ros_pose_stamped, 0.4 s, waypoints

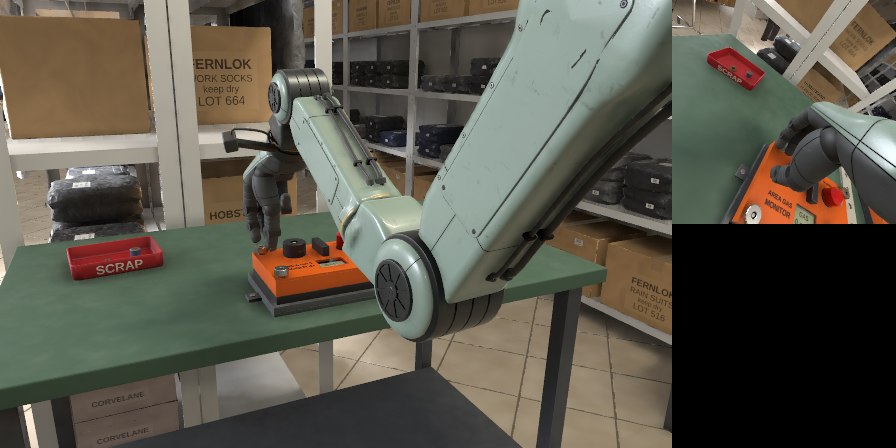R 722 101 100, 0 0 -100, 100 7 0, 28, tips 19 33 149, 30 80 150, 8 80 150, -13 48 79. Base. Camera -111 281 367, 90 -33 -28, -34 -94 0
pose: {position: {x: 0.7219, y: 0.1008, z: 0.1000}, orientation: {x: -0.682, y: -0.732, z: 0.000, w: 0.000}}
gripper: {position: 0.0279}
thumb: {thumb_x: 0.0194, thumb_y: 0.0327, thumb_z: 0.1487}
index: {index_x: 0.0305, index_y: 0.0799, index_z: 0.1498}
middle: {middle_x: 0.0079, middle_y: 0.0795, middle_z: 0.1495}
ring: {ring_x: -0.0133, ring_y: 0.0483, ring_z: 0.0794}
base: {forward: 0.0000, left: 0.0000, turn_left: 0.000}

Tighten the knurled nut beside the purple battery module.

pose: {position: {x: 0.6601, y: 0.0964, z: 0.0931}, orientation: {x: -0.494, y: -0.869, z: 0.001, w: 0.000}}
gripper: {position: 0.0276}
thumb: {thumb_x: 0.0189, thumb_y: 0.0331, thumb_z: 0.1490}
index: {index_x: 0.0305, index_y: 0.0798, index_z: 0.1498}
middle: {middle_x: 0.0079, middle_y: 0.0794, middle_z: 0.1496}
ring: {ring_x: -0.0129, ring_y: 0.0481, ring_z: 0.0795}
base: {forward: 0.0000, left: 0.0000, turn_left: 0.001}
